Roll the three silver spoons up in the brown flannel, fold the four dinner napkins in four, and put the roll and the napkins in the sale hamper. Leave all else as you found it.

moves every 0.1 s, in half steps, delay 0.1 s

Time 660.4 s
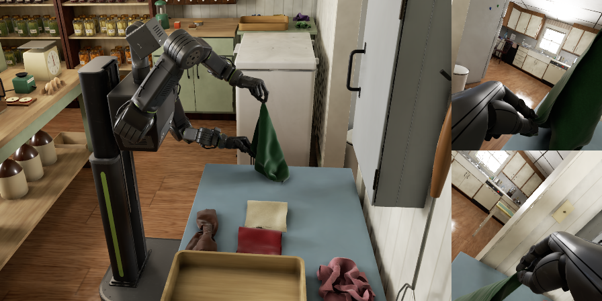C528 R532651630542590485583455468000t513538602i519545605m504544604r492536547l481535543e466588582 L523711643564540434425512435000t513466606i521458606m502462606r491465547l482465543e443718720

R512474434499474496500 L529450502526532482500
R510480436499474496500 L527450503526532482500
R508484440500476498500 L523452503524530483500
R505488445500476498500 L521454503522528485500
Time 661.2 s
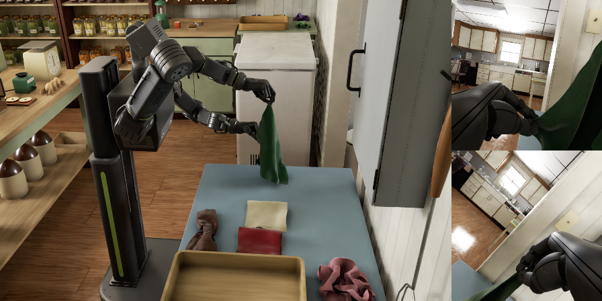C528 R536645613547588496588453490000t513538602i519545605m504544604r492536547l481535543e460590554 L530697644549548427414539468000t513466606i521458606m502461606r492464547l482465543e460703736

R500494454500478498500 L514456502522528485500e580352560
R498494456500478498500e480538424 L513458506522526485500e573340553
R497496458502478498500e480546424 L511458511522526485500e558342543
R495496458502478498500e482550426 L509458511522526487500e541352533
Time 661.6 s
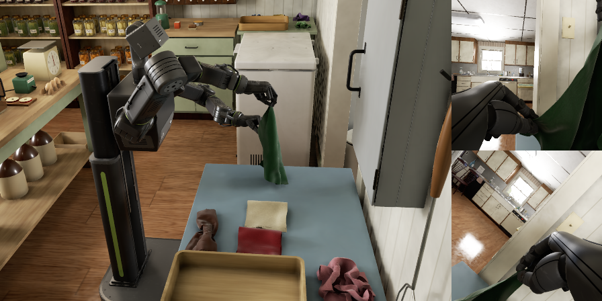C528 R537645606548588502588452500000t513538602i519545605m504544604r492536547l481535543e457595543 L533691644542553426414549486000t512466606i521458606m502461606r492464547l482465543e471684744

R493500461502478498500 L508456511522526487500e525366525
R491500463499478496500 L506456511522526487500e514378518
R487502465499478496500 L501456510522526487500e506392515
R484506468500478498500e473546445 L499456510522526485500e499400510
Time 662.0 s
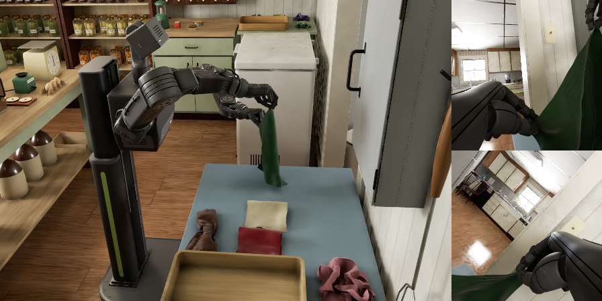C528 R536644600548587508587451510000t513538602i519545605m504544604r492536547l481535543e453602532 L534685645536559427417556504000t512466606i521458605m502461606r492464547l482465543e476663749

R482506468500478498500e475552445 L499456508522526485500e495410507
R482508470502478498500e475554447 L497456508522528485500e491416505
R482510472502478498500e472548453 L497456508523528487500e488424504
R481512476500476498500 L497456508523528487500e488428500
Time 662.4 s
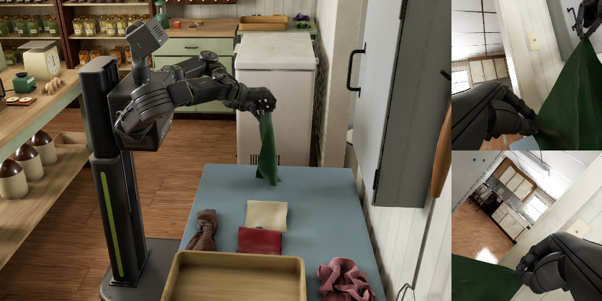C528 R534646595548587513584450520000t513538602i519545605m504544604r492536547l481535543e449609523 L534679646531564430423560522000t512465606i521458605m502461606r492464547l482465543e476648750

R479512481500476498500 L495456509522526485500e486434500
R480512483500478498500e475540467 L495454509522526485500e486438498
R478512485500478498500e478542469 L493454507522528485500e484440498
R476514489502476498500e478544471 L491452507524530485500
